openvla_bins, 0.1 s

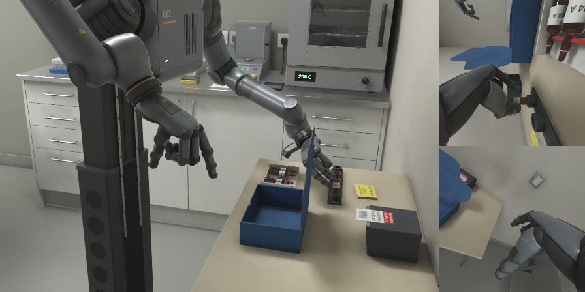R -69 39 853, -1 94 35, 90 16 -41, 71, tips 17 -13 122, 29 105 124, 6 44 75, -13 40 67. L 315 95 1346, 65 73 -23, 40 -7 91, 16, tips 17 -24 124, 26 -69 125, 6 -44 75, -13 -40 66. Base. Camera 613, 1 -94 -35

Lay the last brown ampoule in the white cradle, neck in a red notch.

128 128 128 128 128 128 187 128 128 128 128 128 128 128 128 128 128 128 128 131 131 128 129 128 128 44 128 128 128 128 128 128 128 128 128 128 128 128 128 128 128
